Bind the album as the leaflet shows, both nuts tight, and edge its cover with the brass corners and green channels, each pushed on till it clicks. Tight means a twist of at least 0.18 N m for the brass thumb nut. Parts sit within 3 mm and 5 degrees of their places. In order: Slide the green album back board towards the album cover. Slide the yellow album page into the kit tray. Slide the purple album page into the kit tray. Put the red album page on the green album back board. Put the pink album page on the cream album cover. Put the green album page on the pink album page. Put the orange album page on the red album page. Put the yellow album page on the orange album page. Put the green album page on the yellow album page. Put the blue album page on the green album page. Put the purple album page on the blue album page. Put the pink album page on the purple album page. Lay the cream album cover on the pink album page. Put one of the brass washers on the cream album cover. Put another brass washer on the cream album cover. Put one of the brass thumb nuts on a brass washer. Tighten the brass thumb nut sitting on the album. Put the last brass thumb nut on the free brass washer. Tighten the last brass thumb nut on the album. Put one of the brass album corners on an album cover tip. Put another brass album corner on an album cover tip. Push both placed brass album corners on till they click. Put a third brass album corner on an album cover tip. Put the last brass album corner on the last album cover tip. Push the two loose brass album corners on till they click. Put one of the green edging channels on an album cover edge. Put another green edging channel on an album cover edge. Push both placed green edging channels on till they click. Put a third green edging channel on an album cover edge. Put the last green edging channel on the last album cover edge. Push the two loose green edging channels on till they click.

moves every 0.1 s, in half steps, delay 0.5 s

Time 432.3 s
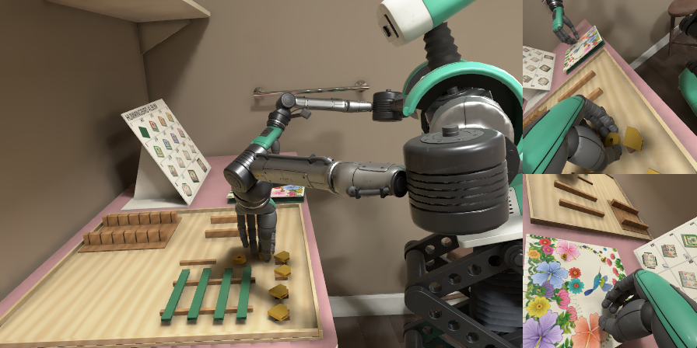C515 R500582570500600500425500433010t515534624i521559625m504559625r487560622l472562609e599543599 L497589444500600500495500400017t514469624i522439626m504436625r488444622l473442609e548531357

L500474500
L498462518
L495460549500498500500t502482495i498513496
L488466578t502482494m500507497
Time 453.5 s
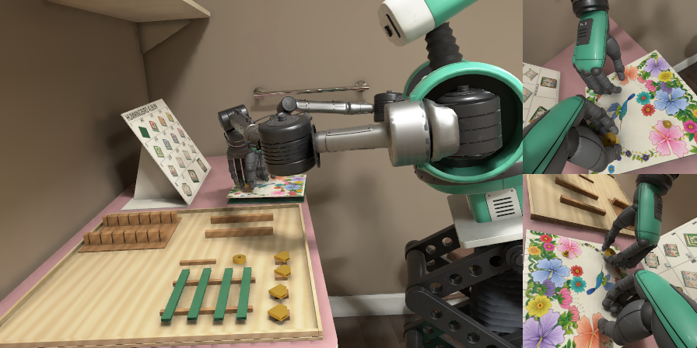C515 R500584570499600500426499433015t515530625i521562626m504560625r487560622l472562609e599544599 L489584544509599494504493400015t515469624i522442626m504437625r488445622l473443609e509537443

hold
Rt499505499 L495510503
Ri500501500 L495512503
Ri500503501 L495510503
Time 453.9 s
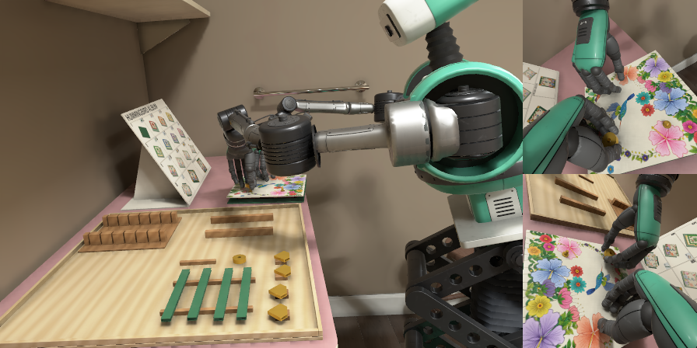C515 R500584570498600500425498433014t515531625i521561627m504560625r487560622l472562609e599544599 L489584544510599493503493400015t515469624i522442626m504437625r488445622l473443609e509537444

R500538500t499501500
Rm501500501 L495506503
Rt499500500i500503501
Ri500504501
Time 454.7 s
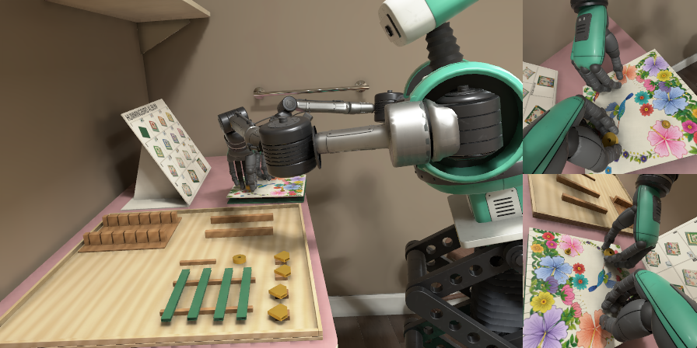C515 R501584571500600501426500433007t515536624i521557625m504559625r487560622l472562609e599544599 L490585545510599493503493400015t515469624i522442626m504437625r488445622l473443609e510538444

Ri501505502 Lt500501500i500499500m500499500r500499500l500499500
Ri501506502m499502501 Lt500501500i500499500m500498500r500498500l500498500
Lt500502500i500498500m500498500r500497500l500497500
Lt500502500i500498500m500498500r500497500l500497500
Rt499499501i500507502m500503501 Lt500506499i500491499m500494500r500491500l500492500
Lt500510500i500483499m500488501r500486500l500484500
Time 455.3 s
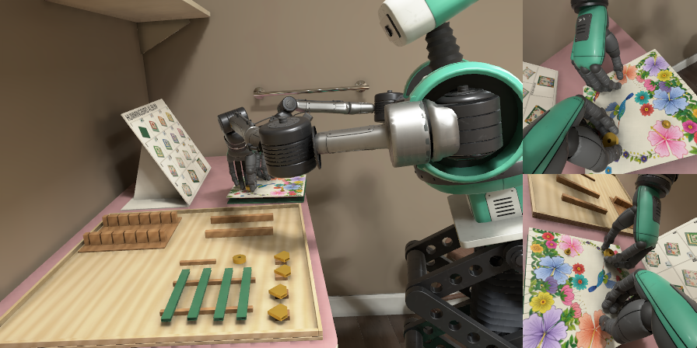C515 R501585571499600501426500433008t515535624i521558625m505558625r487560622l472562609e599544599 L489585545510599493503493400017t515471625i522441626m504436625r488445622l473443609e510538444

Ri500508502 Lt500511500i499484500m500488501r500482500l500486501
Rm500503501 Li499491500m500493500l500487500
Ll500492500
Ri501508503 Lt500501500
Rt500498501
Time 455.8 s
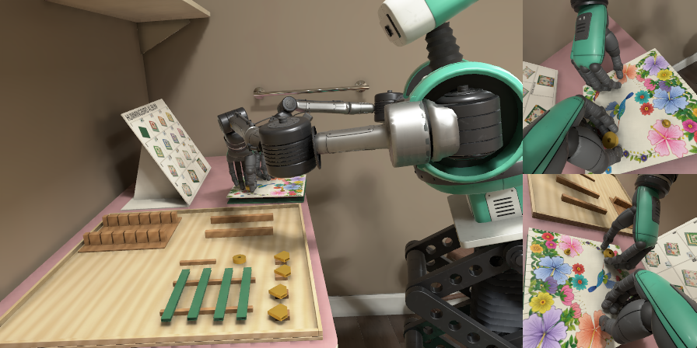C515 R501584571499600501426500433008t515535624i521558625m504559625r487560622l472562609e600544599 L489585544510599493503493400027t515475624i522435625m504431625r488438622l473437609e510538444

Rt500497501
R500538500i500510502
hold
Ri500511502
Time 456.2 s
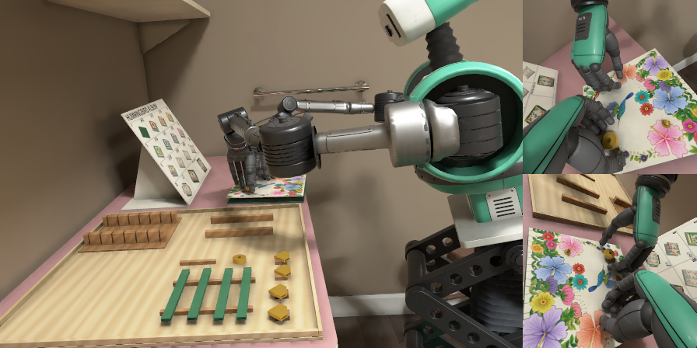C515 R501584571499600501426500433008t515535624i521558625m504560625r487560622l472562609e600544599 L489585544510599493503493400047t515484624i521422625m504422625r488422622l472421610e510538444

Rm500501501
hold
Ri501510503 L493504496501500503500
Rt499497501 L481504475508500513500e488496452
Rm500500501 L478504462513500519500
Ri501511502 L496504472
L519506491
L532506499i500509500
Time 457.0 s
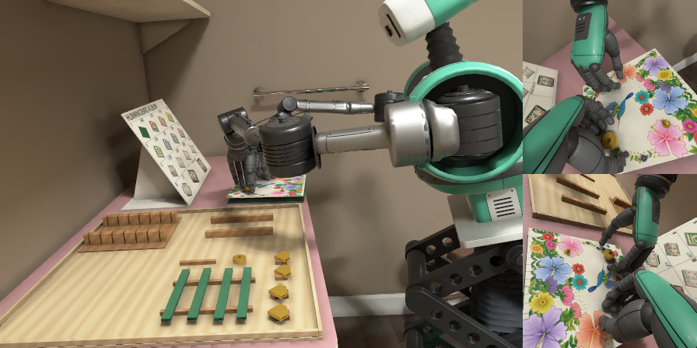C515 R501584571499600501426500433010t515535624i521559625m504560625r487560622l472562609e599544599 L489585544510599493503493400047t515484624i521422625m504422625r488422622l472420610e510538444

L535506501i500510500m501503500
L537506501m501508500
L534504506i500501500m501510499
L519504521i500498500m501509499
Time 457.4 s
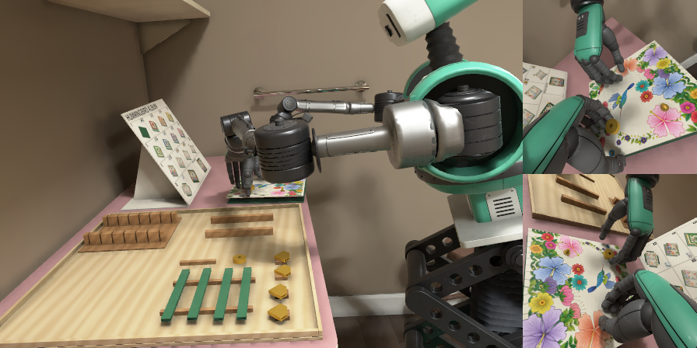C515 R501584571499600500426499433010t515534624i521559625m504560626r487560622l472562609e600544599 L488585539500600500504500400051t515484624i521415625m504421625r488422622l472419610e507537433

L493504529m500502500r501508499
L457504524i500498500m500498500r501506499
Ri500509503m499501500 L437504507500500500500r500501500
L445504483r500499500e499498491
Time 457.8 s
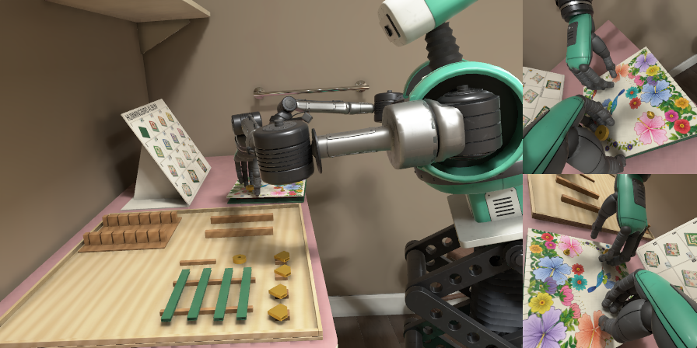C515 R500584571499600500426500433010t515534624i521560625m504560626r487560622l472562609e599544599 L495585539500600500504500400047t515484624i521425625m504420626r486415622l472419610e507537432

L472504470
Rm501500500 L498504479
Rm501499500 L519506493
L532506499i500508500
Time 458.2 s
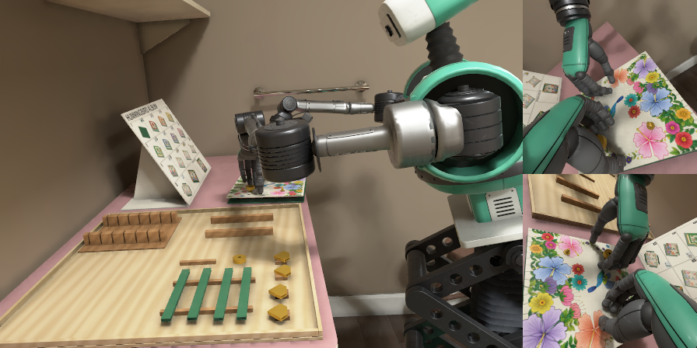C515 R501584571499600500426499433010t515534624i521560625m504560626r487560622l472562609e599544599 L493585543501600499504499400046t515484624i521423625m504424625r488423621l472419610e508538436

L537506501i501510500
Ri500510502 L539506502i500508499m501507499
L534504506i500501500m501510499
L519504519i500498500m501508499
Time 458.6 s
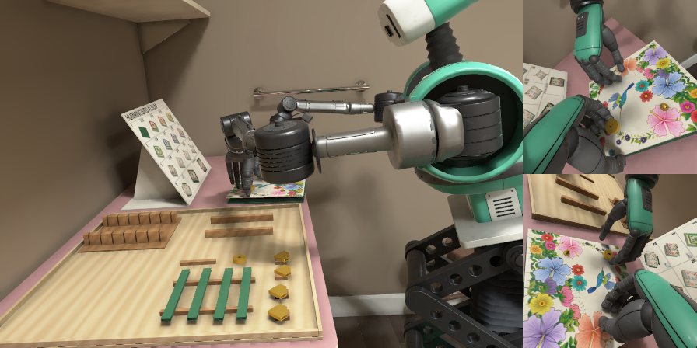C515 R500584570499600500426499433011t515533625i521559626m504560626r487560622l472562609e600544599 L487585539500600500504500400051t515484624i521415626m504421625r488422621l472419610e507538433

Rt499499501i501510502 L493504529i500497500m500502500r502508500
L459504525m500499500r501506500
Rt500499500 L437504507i500499500m500498500r500501500e504498520
Ri501510501 L445504483m500498500e498498493
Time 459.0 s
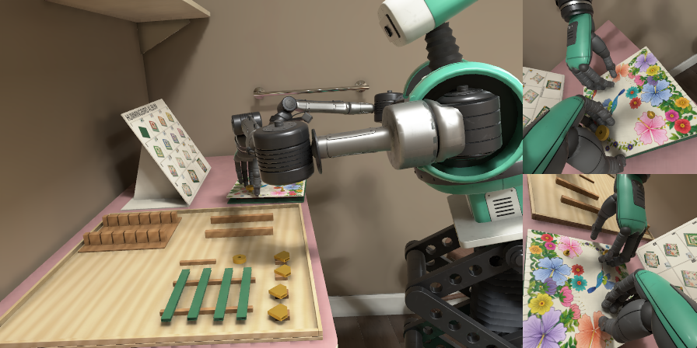C515 R500584570499600500426499433010t515533625i521559626m504560626r487560622l472562609e599544599 L495585539500600500504500400046t515484624i521426625m504420625r486416622l472419610e507537432

Ri501509501 L472504470r499498500e496500474
L501506477r500499500e496502474
L519504491e497498482
L532506499i500508500e497498489
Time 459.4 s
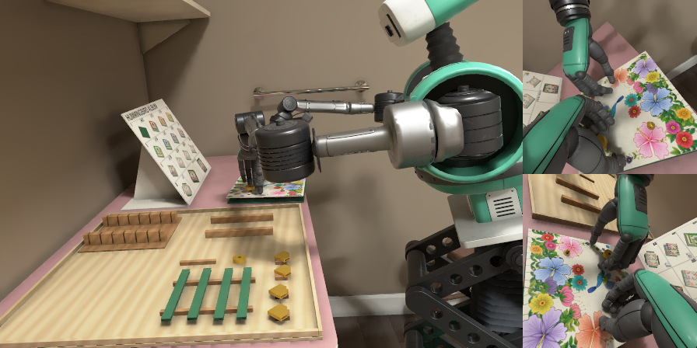C515 R501584571499600500426499433010t515535625i521560626m504560626r487560622l472562609e600544599 L491585543500600500504500400046t515484624i521423625m504424625r488424622l472419610e508538437

Rt499498501i500507502 L537506501i500509500
L537506501i500507499m501508499
L534504506i500501500m501510499
L519506521i500498500m501509499
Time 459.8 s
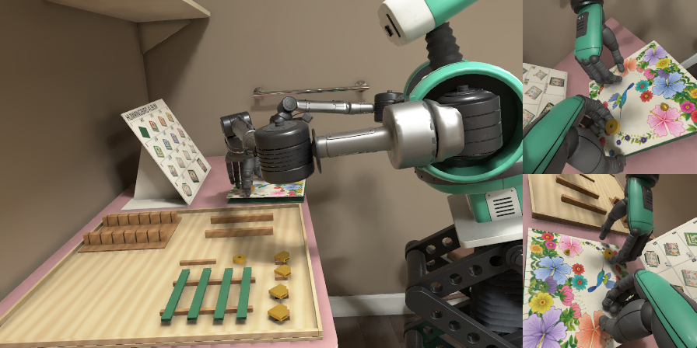C515 R501584571499600500426499433010t515534624i521561625m504559625r487560622l472562609e600544599 L488585539500600500504500400051t515484624i521416626m504421625r487422622l472419610e507537433

Ri500506503 L495504530m500502500r501508499
Rt499497501 L459504525m500498500r501506499
L437504507r500501500
L445504481r500499500
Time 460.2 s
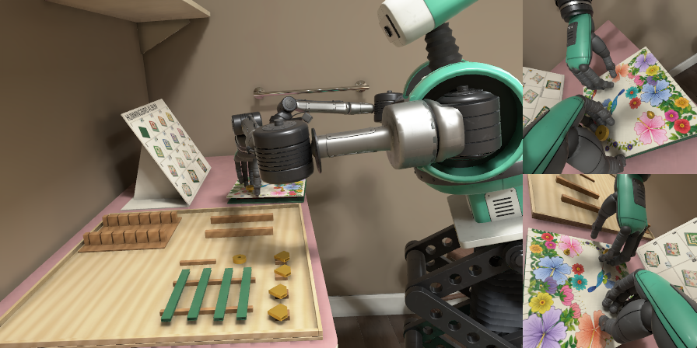C515 R501584571499600500426500433010t515534624i521561625m504559625r487560622l472562609e599544599 L495585539500600500504500400047t515484624i521425625m504420625r486416622l472419610e507537432

Rt499499500 L472504470
L500502479r500499500e496494474
L519504493
Ri501509502 L530504499i500508500
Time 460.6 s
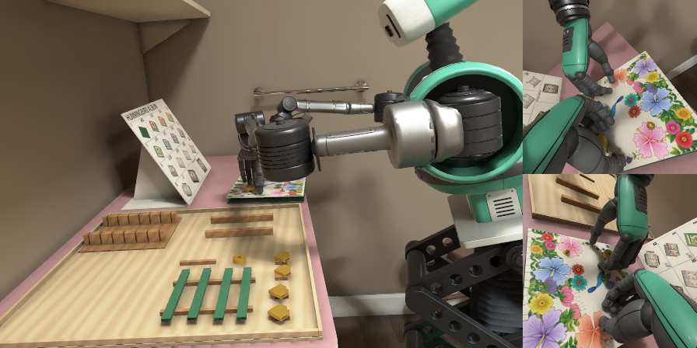C515 R500584570499600500426499433011t515533625i521559626m504559625r487560622l472562609e599544599 L491585543500600500504500400046t515484624i521423625m504424625r488424621l472419610e508538437

Rt500500501 L537506501i500510500
Rt500501500i500509501 L539506502i500508499m501507499
L534506506i500501500m501510499
L519506521i500498500m501509499
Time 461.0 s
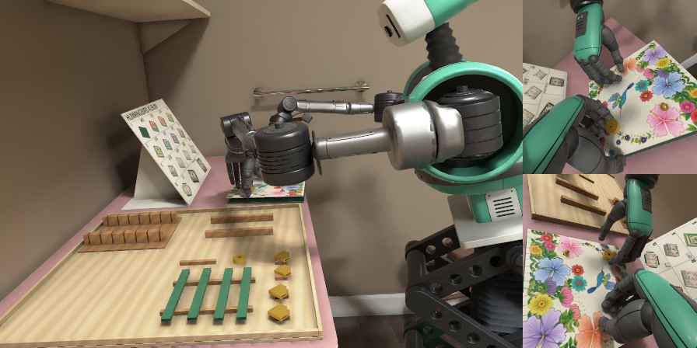C515 R500584570499600500426499433011t515533625i521559626m504559625r487560622l472562609e600544599 L488585539500600500504500400051t515484624i521415626m504421625r488422621l472419610e507537433

L495504530i500497500m500502500r501508500
L459502525m500498500
L437502507i500499500r500501500
L447504481r500499500e499498491
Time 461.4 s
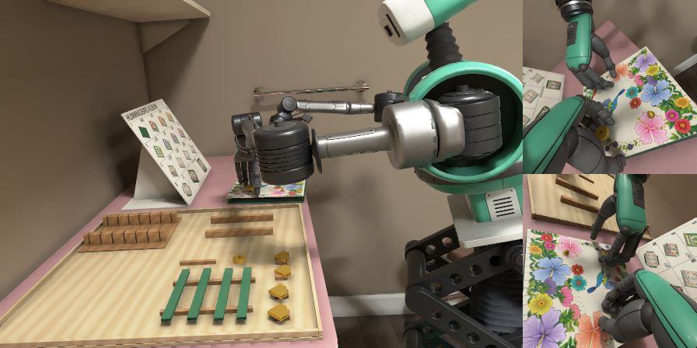C515 R500584571499600500426499433010t515534624i521560626m504559625r487560622l472562609e600544599 L495585539500600500504500400046t515484624i521426625m504420625r486416622l472419610e507537432

L472504470
Ri501506502 L498504479r500499500
Rt500499501m500501500 L519506491
L530506499i500508500
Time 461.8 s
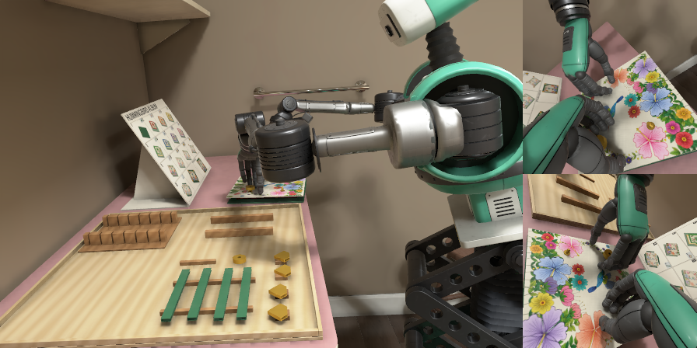C515 R501584571499600500426499433010t515534624i521561625m504559625r487560622l472562609e599544599 L491585543500600500504500400046t515484624i521423625m504423625r488423622l472419610e508538437

L535506501i500509500
Ri500505502 L539506502i500507499m501507499
L534504506i500501500m501510499
L519504521i500498500m501509499
